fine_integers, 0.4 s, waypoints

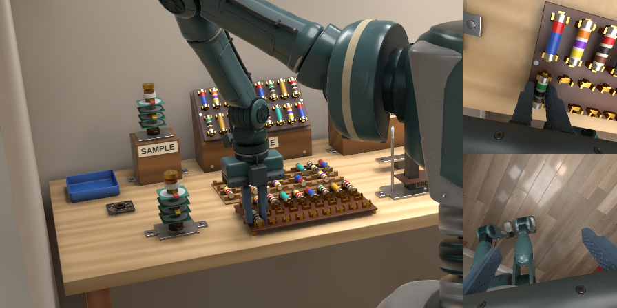R 306 -294 289, 0 0 -100, 0 -100 0, 110. L 172 490 31, 0 -1 -100, 71 -71 1, 17. Base. Camera -1017 -179 648, 81 48 -34, 49 -87 -7
30605,-29449,28892,-31414,0,-5,11000,17208,49035,3092,28929,12029,-38,1694,0,0,0

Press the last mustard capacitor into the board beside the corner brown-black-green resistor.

30600,-29442,28862,-31412,-1,1,11000,18206,49390,5657,28920,12021,-76,1693,-2,-2,0
